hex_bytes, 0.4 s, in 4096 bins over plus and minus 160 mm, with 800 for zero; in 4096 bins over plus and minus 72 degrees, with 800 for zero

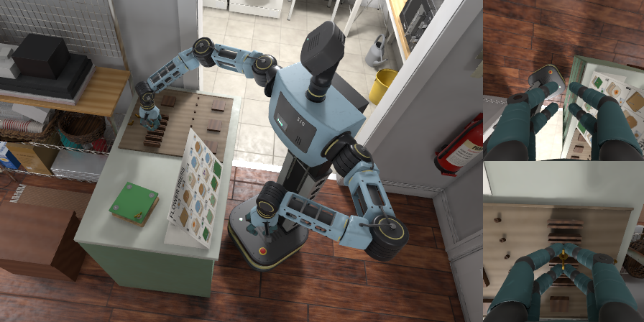R -315 1206 989, 0 100 0, -100 0 7, 0, tips 19 -7 130, 19 7 130, -19 6 131, -19 -7 131. L 154 991 407, 0 100 1, -100 0 -6, 15, tips 18 15 131, 19 -16 131, -19 -15 131, -19 16 131. Base. Camera 2142, 8 83 56, 100 -9 0

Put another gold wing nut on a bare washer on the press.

7DE81881B803807800FFA8008008008008008008008008008008008007D181A7F67FF807800DDA8008008008008008008008008008008008009128EC8BF
